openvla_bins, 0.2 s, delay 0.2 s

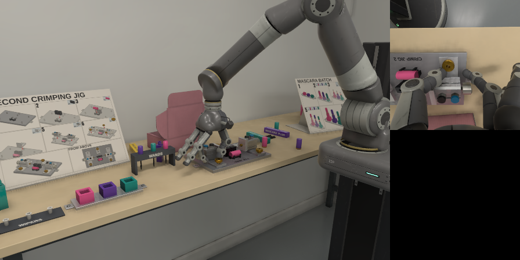R 63 96 1112, 0 96 26, -85 14 -50, 36, tips 0 -31 176, 30 125 157, 0 28 178, -30 124 157. Base. Camera 1283, 0 -96 -27

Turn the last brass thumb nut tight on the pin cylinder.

145 123 146 128 128 128 55 128 129 128 128 128 128 128 128 128 128 128 128 128 128 128
